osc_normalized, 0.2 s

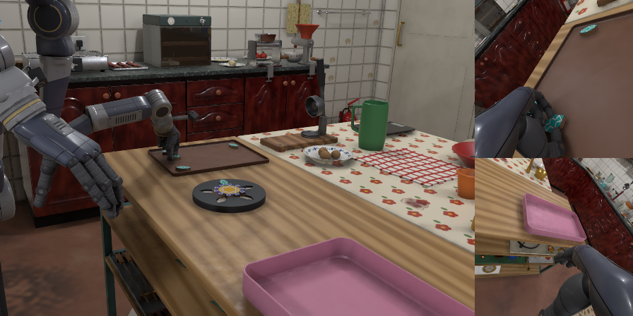R 352 -345 211, 0 0 -100, 100 0 0, 96, tips 15 -12 123, 21 106 124, 4 106 125, -13 107 122, -28 104 102. L 313 484 4, 0 0 -100, -2 -100 0, 8, tips 18 -30 106, 18 -63 108, 7 -43 69, -10 -40 61, -21 -40 55. Base. Camera 635 -970 497, -7 95 -31, 100 8 2

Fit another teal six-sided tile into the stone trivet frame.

[0.000, 0.000, 0.000, 0.000, 0.000, 0.000, -1.00, 0.000, 0.000, 0.000, 0.000, 0.000, 0.000, 0.000, 0.000, 0.000, 0.000, 0.000, 0.000, 0.000, 0.000, 0.000, 0.005, 0.000, 0.029, 0.000, 0.000, 0.000, 1.00, 0.000, 0.000, 0.000, 0.000, 0.000, 0.000, 0.000, 0.000, -0.011, 0.000, 0.000, -0.008, -0.001, 0.002, -0.006, 0.000, 0.000, 0.000]
